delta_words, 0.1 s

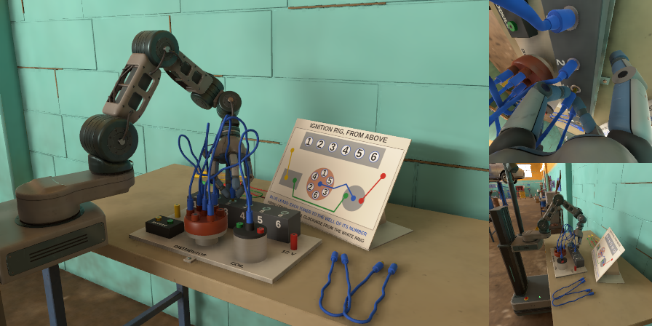R -44 436 1258, 3 86 -52, 99 5 14, 9, tips 0 -13 156, 97 0 156, 0 15 157, -97 0 156. Base. Camera 529, -1 27 96, 100 2 0

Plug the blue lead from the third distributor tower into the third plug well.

R down 3 tipaway 0 close 9t500522487i500500500m500468477 B500500500
